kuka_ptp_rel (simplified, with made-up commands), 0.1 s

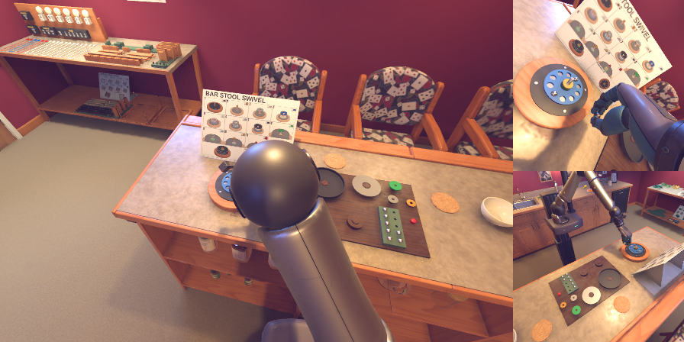R joints -55 42 -29 95 8 12 13, 566 290 132, 3 -8 -100, 96 27 1, 6, tips 15 36 124, 23 54 124, 6 60 125, -10 43 56, -22 41 51. Torso joints 888. Base. Camera 20 173 774, 67 15 -73, 22 -98 0

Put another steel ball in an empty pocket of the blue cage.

PTP_REL {A1 0.05, A2 1.06, A3 1.55, A4 -3.08, A5 -0.41, A6 1.49, A7 -0.92}
GRIP(0.0)
